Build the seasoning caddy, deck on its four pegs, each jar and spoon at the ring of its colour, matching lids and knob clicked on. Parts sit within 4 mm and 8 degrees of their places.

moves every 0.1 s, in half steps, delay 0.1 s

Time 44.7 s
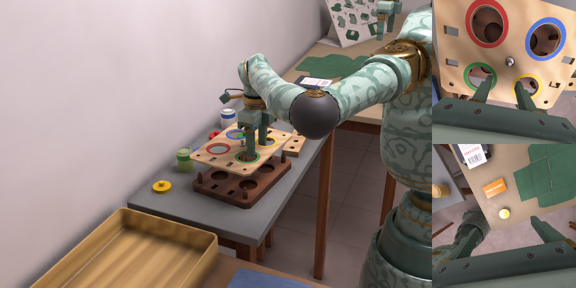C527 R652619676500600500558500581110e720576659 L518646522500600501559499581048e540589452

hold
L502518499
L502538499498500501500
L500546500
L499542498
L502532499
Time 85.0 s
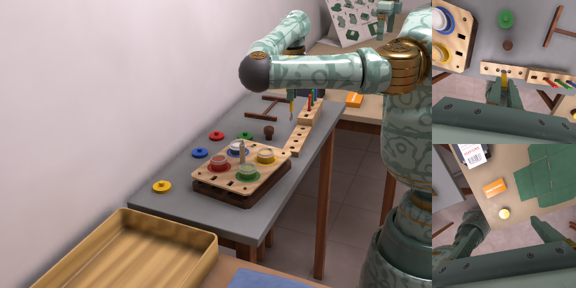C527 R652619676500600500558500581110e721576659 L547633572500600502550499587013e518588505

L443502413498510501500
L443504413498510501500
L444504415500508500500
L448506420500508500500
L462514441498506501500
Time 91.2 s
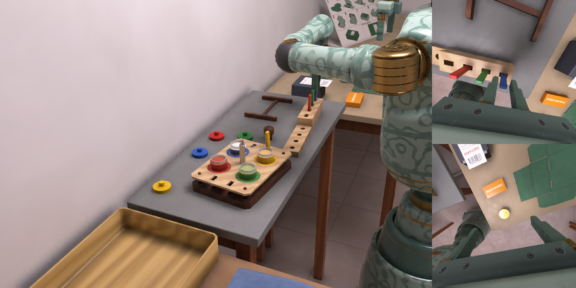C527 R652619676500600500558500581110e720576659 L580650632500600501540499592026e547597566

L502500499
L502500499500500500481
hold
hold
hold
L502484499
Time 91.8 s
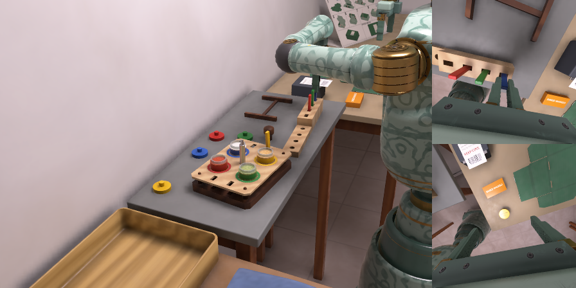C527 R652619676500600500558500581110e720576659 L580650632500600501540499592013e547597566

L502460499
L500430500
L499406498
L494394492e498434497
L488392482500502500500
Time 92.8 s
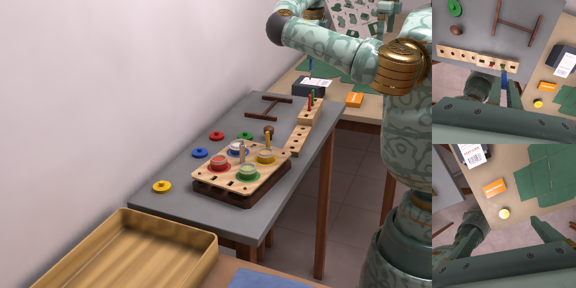C527 R652619676500600500558500581110e720576659 L570617618500600502544498590013e534576552

L431528414497506499500
L433530412497506499500
L433528412497506499500
L433530412498506501500e464536404
L433530412500506500500
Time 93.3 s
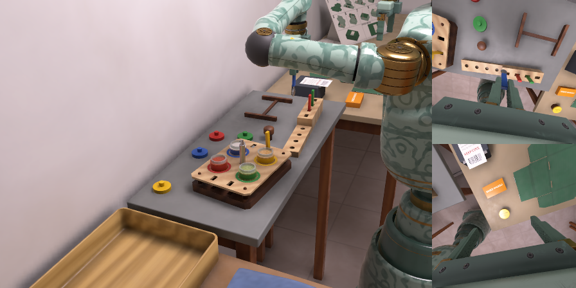C527 R652619676500600500558500581110e721576659 L552623595500600501549499587013e521583527

L433530412499506498500
L433530412497506499500
L435530411498506501500
L436528413498506501500e503530401
L434528414498506501500e510530404
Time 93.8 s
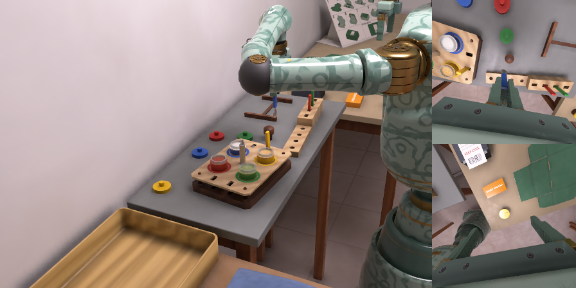C527 R652619676500600500558500581110e721576659 L534631573500600502554498584013e519591500

L434528414498506501500
L441526424498506501500
L456518443
L474510465500502500500
L489504483
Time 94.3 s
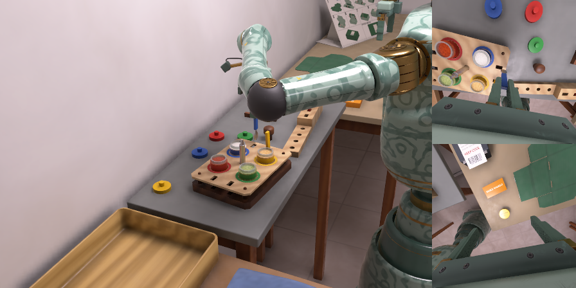C527 R652619676500600500558500581110e721576659 L519637554500600501558499582013e523595481

hold
L500500500498500501500
hold
hold
L502502499
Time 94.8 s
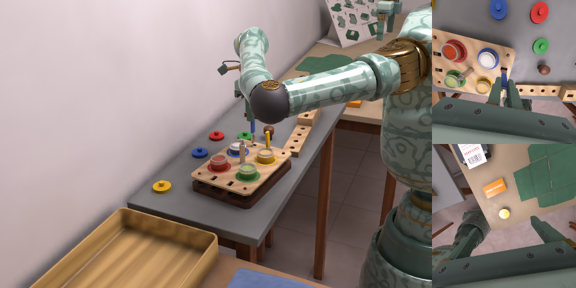C527 R652619676500600500558500581110e720576659 L518637553500600501558500581013e523595481

L502508499
L500516500501502502500
L500526500
L502538499
L502546499
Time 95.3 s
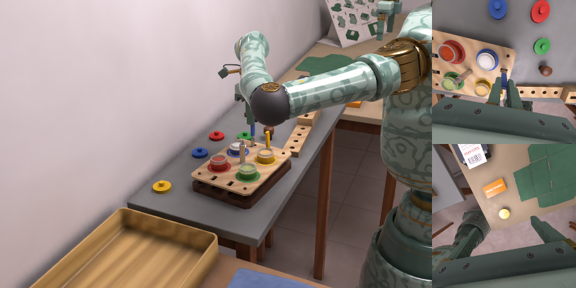C527 R652619676500600500558500581110e720576659 L518642553499600501559500581013e523597481

L500542500
L500530500
L500514500
hold
hold
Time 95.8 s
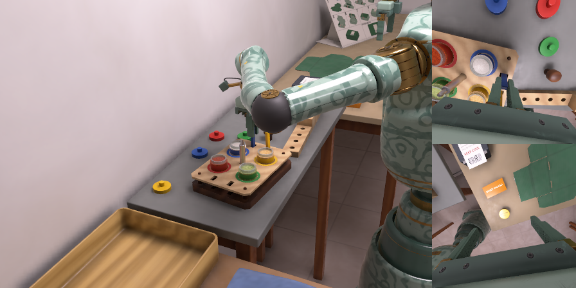C527 R652619676500600500558500581110e721576659 L518650553499600501559500581013e524600480

hold
L500500500
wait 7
L500500500500500500513
hold
hold
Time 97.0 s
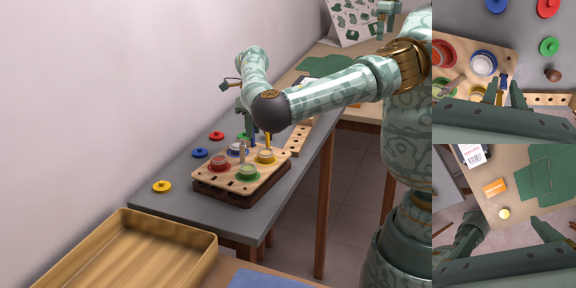C527 R652619676500600500558500581110e721576659 L518650553499600501559500581026e523600480

hold
L502494499
L502474499
L505450504
L518432519500498500500
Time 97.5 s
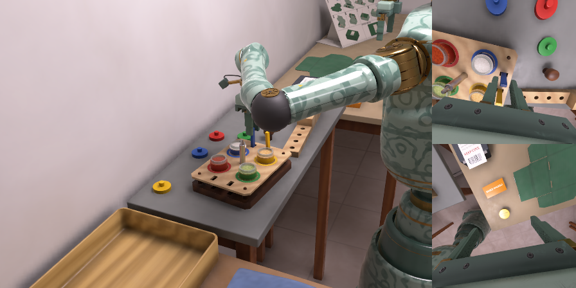C527 R652619676500600500558500581110e720576659 L518645553499600501559500581026e523598481

L533428538500496500500
L549446558500494500500
L560472573500494500500
L566494579499494498500
L566506579499494498500
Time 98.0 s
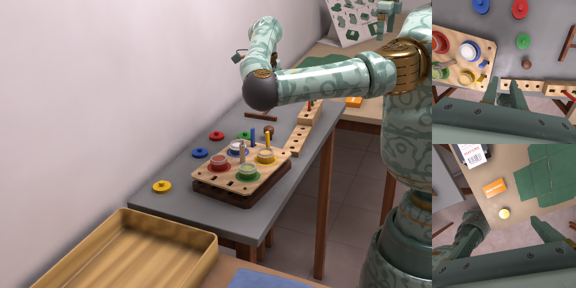C527 R652619676500600500558500581110e720576659 L532633569499600501555500584026e519592499

L567510580502492499500
L568510579502492499500e504506594
L568510579502494499500e512508599
L567512580502494499500e518504597
L567512580503492501500e525502597
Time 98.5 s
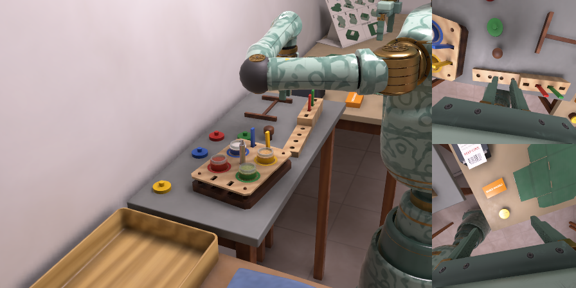C527 R652619676500600500558500581110e720576659 L550636590500600500549500587026e521592525

L567512580503492501500e530504591
L567510580502494499500e538506591
L566510579502494499500
L566512579503494501500
L562510576503494501500
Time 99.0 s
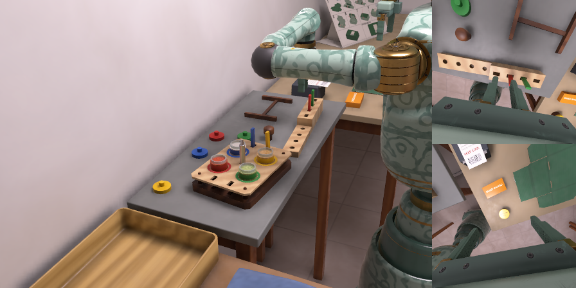C527 R652619676500600500558500581110e720576659 L567640611500600500543500590026e531592549

L551508560502494499500
L535506541e533508541
L516502520e516510520
hold
hold
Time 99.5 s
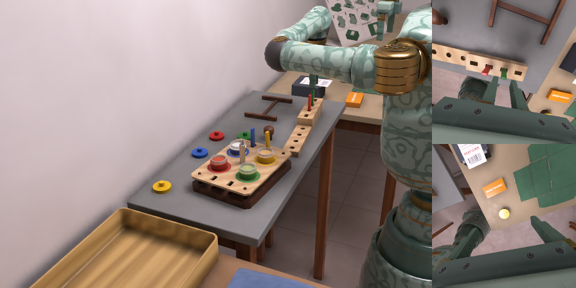C527 R652619676500600500558500581110e720576659 L576641621500600500541500591026e539593559

hold
L500516500
L498530501501498502500
L497536499
L499534498
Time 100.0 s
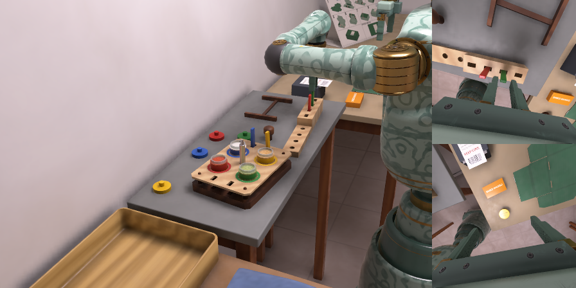C527 R652619676500600500558500581110e721576659 L575646621499600501540499592026e539596559

L501526497
L502518499
L500508500
hold
hold
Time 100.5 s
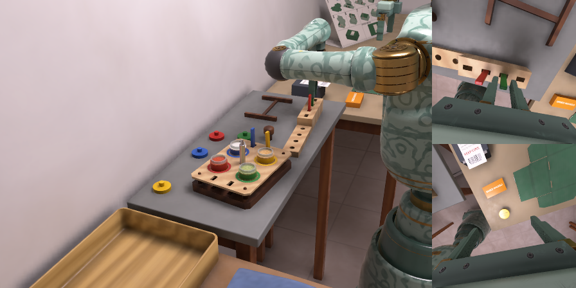C527 R652619676500600500558500581110e720576659 L575650621499600501540499592026e539599558

L501500497500500500481
hold
hold
L500498500
L500494500
L502472499
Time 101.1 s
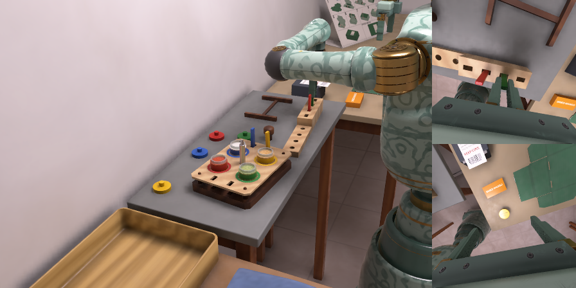C527 R652619676500600500558500581110e720576659 L575650621500600501540499592013e539599558

L502444499
L500416500e499444503
L501398497e501432502
L495390486e497420492
L490396471e489424481
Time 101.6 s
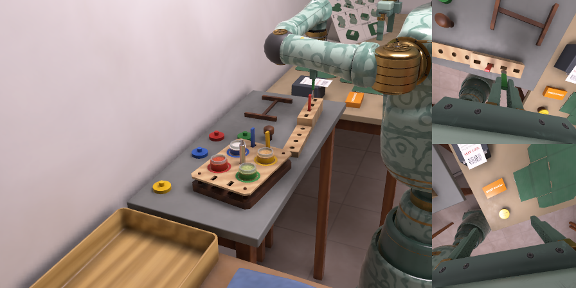C527 R652619676500600500558500581110e721576659 L575628620499600501540499592013e538583558

L478412447500502500500
L470434424499504498500
L461460408497506499500
L457484398e451494410
L455500398497504499500
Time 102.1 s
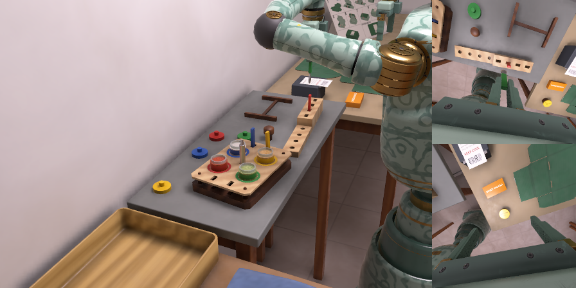C527 R652619676500600500558500581110e721576659 L567613600499600502543499590013e528573540

L452508397497506499500
L449510397
L447510398498504501500e472520388
L446510399500504500500
L444510400497506499500
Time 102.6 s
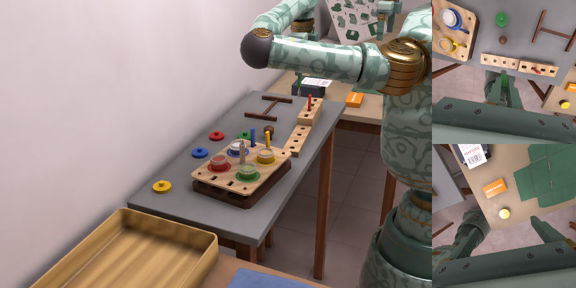C527 R652619676500600500558500581110e721576659 L553615574499600502547499588013e519577511

L442510401497506499500
L442510404
L439510404498504501500e519530383
L439510404497506499500
L436510406
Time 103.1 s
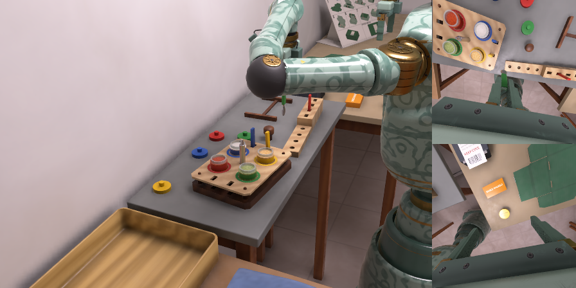C527 R652619676500600500558500581110e721576659 L537618549500600502551499586013e523583480

L434510407498504501500
L433510408498506501500
L431510409
L428510411498504501500
L426512413498504501500
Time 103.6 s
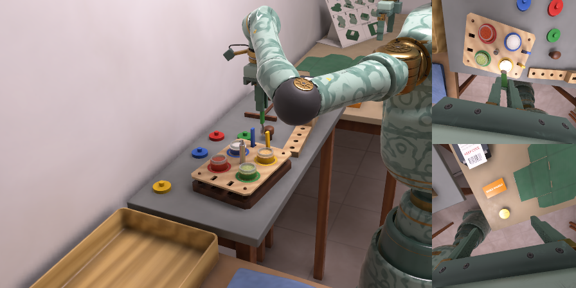C527 R652619676500600500558500581110e721576659 L519620525500600502555499584013e535587457

L427518414498504501500
L428526416498504501500
L433546427498504501500
L444564439498504501500
L465566463
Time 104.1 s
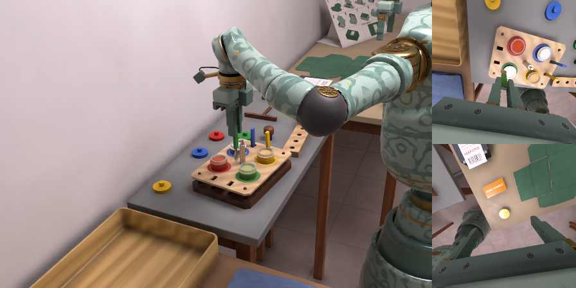C527 R652619676500600500558500581110e721576659 L501629506500600501558499582013e544587448

L486558483
L498534494
L501512497
hold
hold
L500504500501500502500
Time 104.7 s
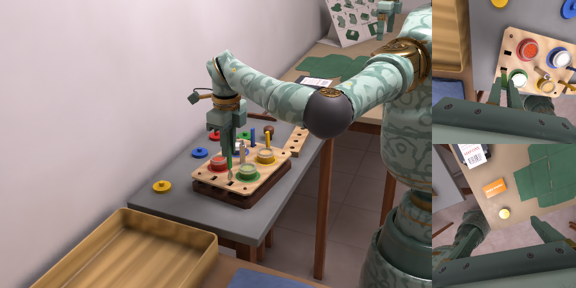C527 R652619676500600500558500581110e721576659 L499637504499600501558499581013e545587447

L500508500
L502516499
L502526499
L500540500
L499546498
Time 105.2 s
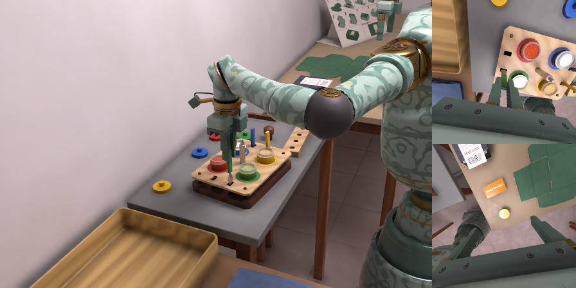C527 R652619676500600500558500581110e721576659 L499642504499600501558500581013e545588447

L499540498501502502500
L502528499
L502514499
hold
L500500500
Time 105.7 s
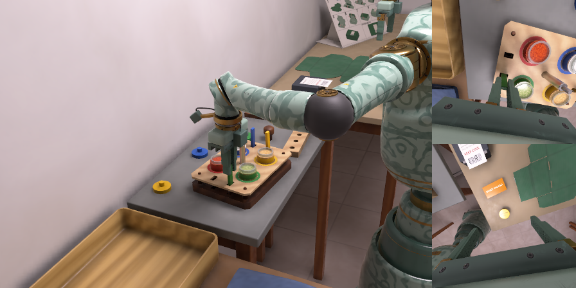C527 R652619676500600500558500581110e721576659 L499650504498600502559499581013e545588447

hold
L500500500498500501513
hold
L500500500500500500500
hold
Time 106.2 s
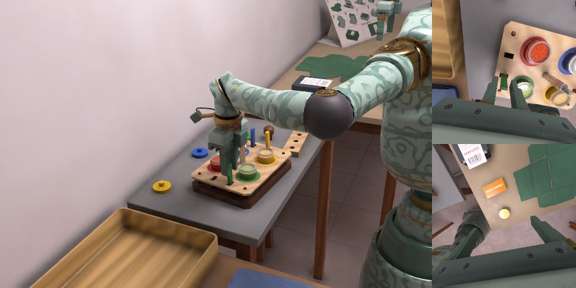C527 R652619676500600500558500581110e721576659 L499650504498600501559500581026e545588447

L502494499e501506497
L501472502e501506497
L503448505
L514426520500498500500
L526418538
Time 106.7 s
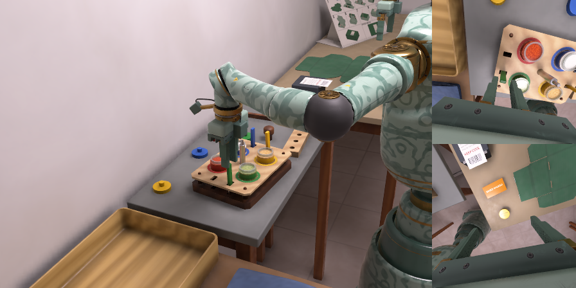C527 R652619676500600500558500581110e720576659 L500640506498600502558500581026e545588447

L542434561499496498500
L552460580499496498500
L559484590500496500500
L562500591502494499500
L562508591501494497500
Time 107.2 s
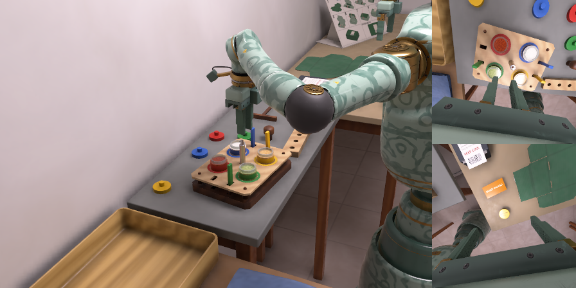C527 R652619676500600500558500581110e720576659 L514631526498600501555500584026e536588457

L563510593501496497500
L561512594500496500500e452500579
L562512591500494500500e455496584
L562510591502494499500
L562510591502496499500
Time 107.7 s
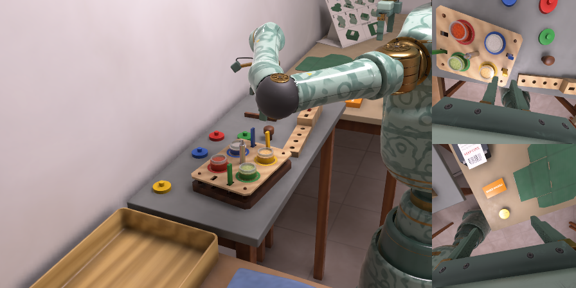C527 R652619676500600500558500581110e720576659 L530634550499600500551501586026e523588479

L560510592502496499500
L560510592502496499500
L563510593502494499500
L563510593
L560510592502496499500
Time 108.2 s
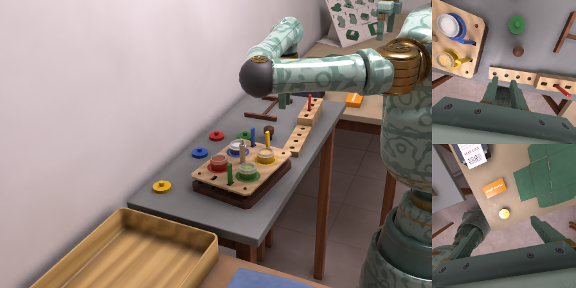C527 R652619676500600500558500581110e720576659 L547637575499600500547500588026e518587509

L560510592502494499500e513504612
L560512592503494501500e521508609
L561512594503496501500e529506606
L560510592502496499500e537504601
L558510589502494499500e543504594
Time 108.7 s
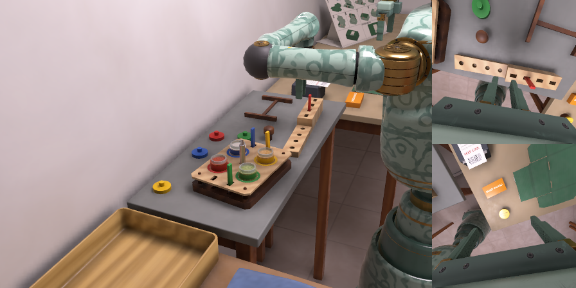C527 R652619676500600500558500581110e720576659 L563640599499600500543500590026e525588538

L548508571e538506573
L534506550
L516502528
hold
L500500500502498499500
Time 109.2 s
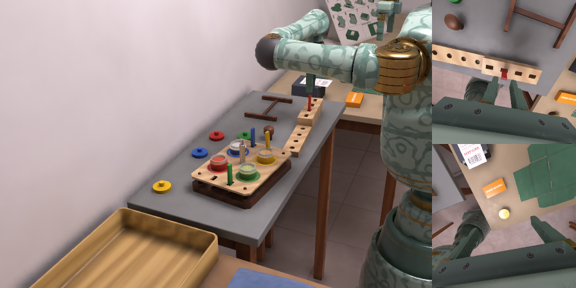C527 R652619676500600500558500581110e720576659 L571641611499600500541500591026e532588550

hold
hold
L500514500
L499530498
L499536498
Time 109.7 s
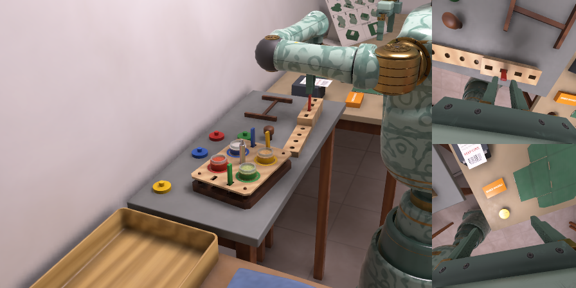C527 R652619676500600500558500581110e721576659 L571644611500600501540500591026e532591550

L500534500
L500526500
L499516498
L499508498
hold
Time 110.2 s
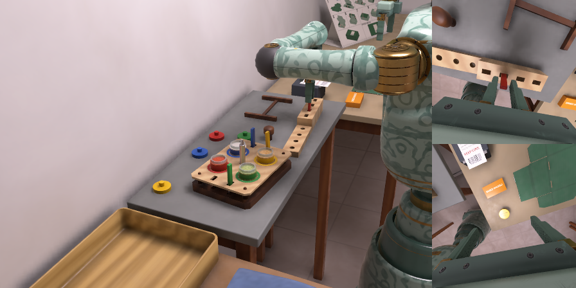C527 R652619676500600500558500581110e721576659 L570650611500600501540499591026e532595549

hold
L502498499500500500481
hold
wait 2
L500496500
L500474500
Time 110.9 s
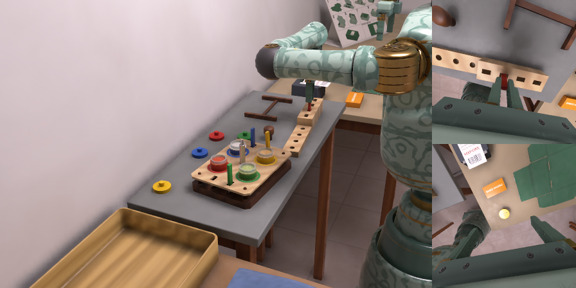C527 R652619676500600500558500581110e720576659 L571650611500600501540499591013e532595550

L500446500e499466503
L499416498e500446500
L498400494e499430496
L484400477500502500500e491428477
L466414458e481440455
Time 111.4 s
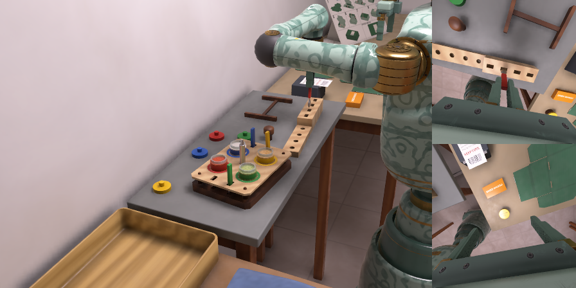C527 R652619676500600500558500581110e720576659 L570632610500600501541499591013e531580547

L448438438500504500500e470460431
L438462424498504501500e464480415
L433482415498506501500e464500408
L431492414497506499500e467506399
L430496412497504499500e473514397
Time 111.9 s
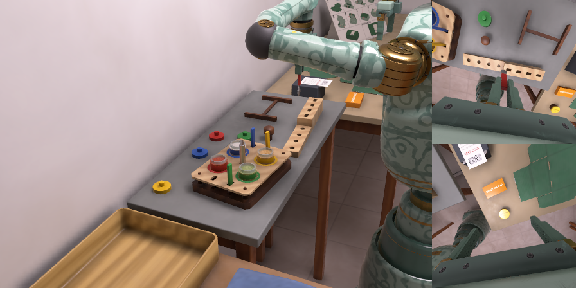C527 R652619676500600500558500581110e721576659 L555620592499600502545499590013e522576525

L429496410498504501500
L430498412498506501500
L429498413
L429498413497504499500
L430498412497506499500
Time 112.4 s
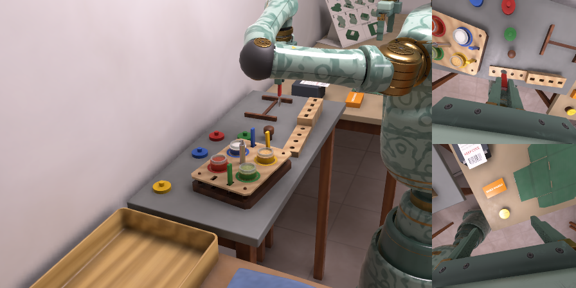C527 R652619676500600500558500581110e721576659 L536619569499600501548499588013e519579497

L430498412498506501500
L430498412498506501500
L429498413
L429498413498504501500
L428498411498506501500
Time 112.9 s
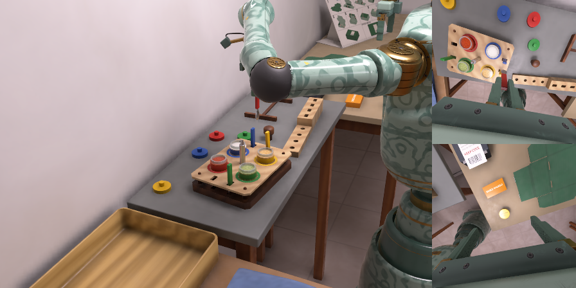C527 R652619676500600500558500581110e721576659 L518618546499600501552499585013e525583475

L429498410498506501500
L430500412500504500500
L430502415498504501500
L431516416498506501500
L436536420
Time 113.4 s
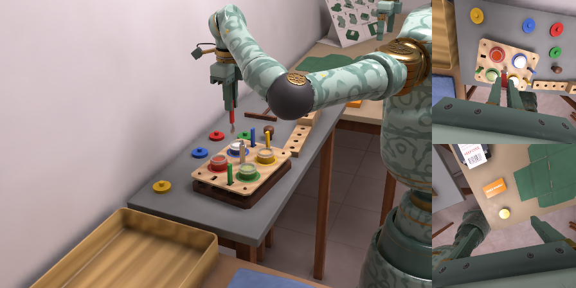C527 R652619676500600500558500581110e721576659 L499617524499600501557499582013e532586462

L449562436498504501500
L463582453
L479578473
L493560490
L499534496
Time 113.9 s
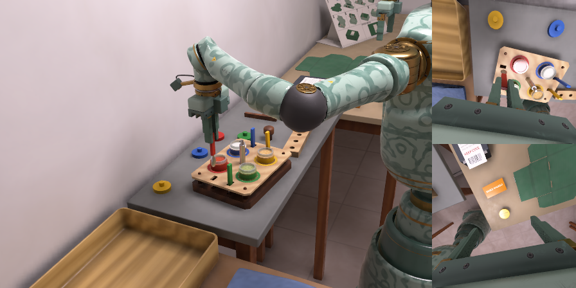C527 R652619676500600500558500581110e721576659 L488634512500600501558500581013e536589457

hold
hold
hold
L501504502
L501508502
L501516502
